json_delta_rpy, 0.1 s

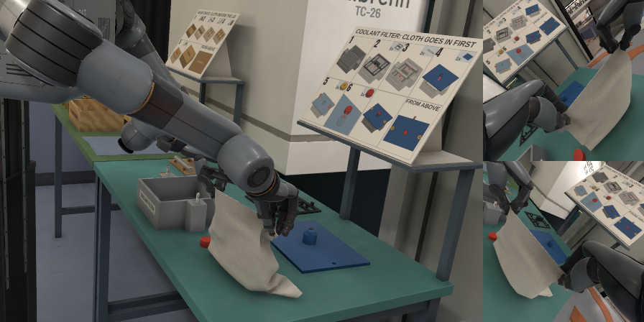R 548 -118 968, 12 21 -97, 43 87 24, 0, tips 14 43 123, 24 50 125, 6 53 125, -13 47 121. L 410 40 969, 23 8 -97, -91 -33 -24, 0, tips 16 -40 124, 24 -50 125, 6 -46 124, -13 -48 121. Base. Camera 558 -1060 1366, -9 96 -28, 99 12 10

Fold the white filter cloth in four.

{"right": {"position": {"x": -11.9, "y": -11.0, "z": -10.2}, "rotation": {"roll": -1.9, "pitch": 0.8, "yaw": -0.1}, "grip": 0.01}, "left": {"position": {"x": -12.2, "y": -11.1, "z": -10.2}, "rotation": {"roll": -0.6, "pitch": 1.8, "yaw": 0.0}}}
